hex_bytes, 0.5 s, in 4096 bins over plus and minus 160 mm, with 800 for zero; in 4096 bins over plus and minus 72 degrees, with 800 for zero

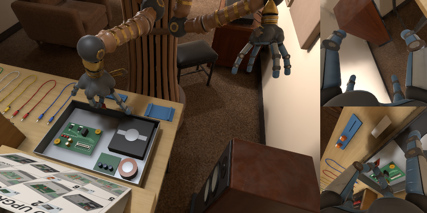R -253 627 524, -15 99 6, -29 1 -96, 0, tips 0 -7 177, 127 0 172, 0 7 178, -123 0 174. L 425 525 616, -2 82 -58, -100 0 2, 195, tips 0 110 179, 110 0 179, 0 -110 179, -110 0 179. Base. Camera 753, 0 78 63, 100 0 0

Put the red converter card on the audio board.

79BDD3837800800800FFE80080080080080080080080080086C8008367FE8007FC800800800000800800800800800800800800800800800800800800800
